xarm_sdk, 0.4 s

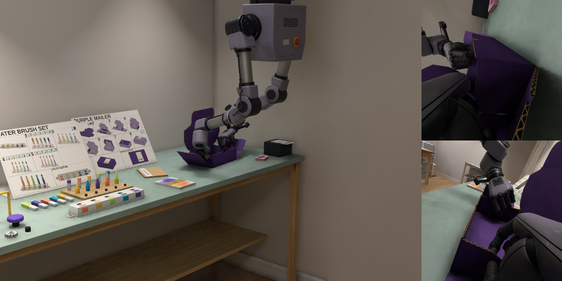R 344 -94 37, -24 23 -94, 11 97 21, 0, tips 16 39 107, 21 52 109, 5 45 63, -12 43 56, -28 41 51. L 370 129 26, 66 -6 -75, -4 99 -11, 0, tips 14 -35 108, 21 -49 108, 5 -46 60, -12 -43 55, -28 -40 51. Base. Camera -1495 2267 693, 63 -75 -19, -77 -64 0
right.set_servo_cartesian([343.9, -94.0, 36.8, 167.3, -15.3, 176.7])
right.set_gripper_position(0)
right.move_thumb(16.2, 38.6, 107.3)
right.move_index(21.3, 52.0, 109.1)
right.move_middle(5.0, 44.8, 63.0)
right.move_ring(-11.8, 43.2, 55.8)
right.move_little(-27.8, 40.5, 50.5)
left.set_servo_cartesian([369.7, 129.5, 26.4, -171.5, 40.8, -172.2])
left.set_gripper_position(0)
left.move_thumb(13.7, -35.5, 108.2)
left.move_index(21.0, -49.1, 108.5)
left.move_middle(5.0, -45.8, 60.3)
left.move_ring(-11.8, -42.6, 55.4)
left.move_little(-27.7, -39.8, 51.0)
base.move(0.0, 0.0, 0.0)

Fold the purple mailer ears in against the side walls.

right.set_servo_cartesian([342.8, -96.0, 31.0, 167.3, -15.6, 176.9])
right.set_gripper_position(4)
right.move_thumb(17.2, 49.6, 102.4)
right.move_index(20.3, 39.9, 102.0)
right.move_ring(-11.7, 43.3, 56.0)
right.move_little(-27.7, 40.7, 50.8)
left.set_servo_cartesian([368.0, 128.7, 20.5, -175.8, 53.1, -173.9])
left.move_thumb(17.0, -50.0, 101.8)
left.move_index(20.0, -39.0, 101.6)
left.move_middle(5.0, -44.8, 62.9)
left.move_ring(-11.6, -42.6, 55.3)
left.move_little(-27.5, -39.9, 50.9)
base.move(0.0, 0.1, 0.0)
